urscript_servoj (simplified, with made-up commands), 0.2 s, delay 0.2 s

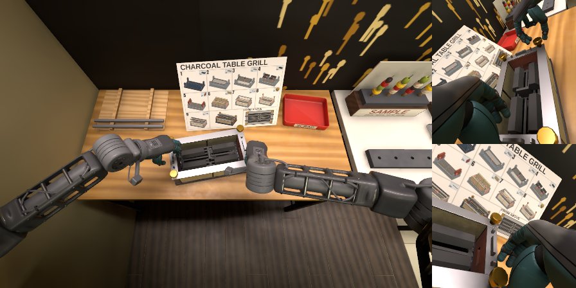R joints 58 42 -94 117 18 -82 97, 464 -118 142, 3 -1 -100, 98 -19 3, 38, tips 15 21 124, 24 74 126, 6 73 125, -10 41 66. L joints 25 55 -47 117 56 -52 -2, 455 165 170, 2 -1 -100, -64 77 -2, 38, tips 15 -20 124, 24 -73 126, 6 -73 125, -10 -41 65. Torso joints 724. Base. Head 1 66. Camera 219 1 825, 40 0 -91, 1 -100 0
right: servoj([1.0190, 0.7258, -1.6441, 2.0334, 0.3114, -1.4283, 1.6903])
right: rq_move(154)
right: set_thumb([0.015, 0.021, 0.124])
right: set_index([0.024, 0.074, 0.126])
right: set_middle([0.006, 0.073, 0.125])
right: set_ring([-0.010, 0.041, 0.066])
left: servoj([0.4296, 0.9664, -0.8229, 2.0419, 0.9740, -0.9023, -0.0417])
left: rq_move(153)
left: set_thumb([0.015, -0.020, 0.124])
left: set_index([0.024, -0.073, 0.126])
left: set_middle([0.006, -0.073, 0.125])
left: set_ring([-0.010, -0.041, 0.065])
set_torso([0.724])
set_base([0.000, 0.000, 0.0000])
set_head([0.0112, 1.1541])

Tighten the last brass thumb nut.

right: servoj([1.0713, 0.8267, -1.7214, 2.0449, 0.3124, -1.1026, 1.4267])
right: set_thumb([0.015, 0.020, 0.124])
right: set_middle([0.007, 0.073, 0.125])
left: servoj([0.2289, 0.9674, -0.8119, 2.1761, 0.5673, -0.8971, 0.3791])
left: set_thumb([0.016, -0.020, 0.124])
left: set_middle([0.006, -0.073, 0.126])
set_base([0.000, 0.000, 0.0002])
set_head([0.0127, 1.1541])
